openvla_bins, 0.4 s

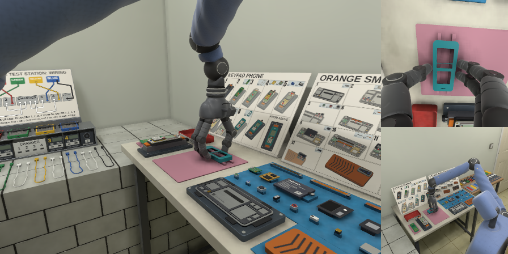R 81 77 805, 1 97 24, -87 13 -48, 56, tips 0 -40 176, 15 38 178, -15 38 178. Base. Camera 303, -3 -97 -25

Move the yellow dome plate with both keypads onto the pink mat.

127 121 125 128 128 128 96 128 128 128 128 129 128 128 129 128 128 128 128
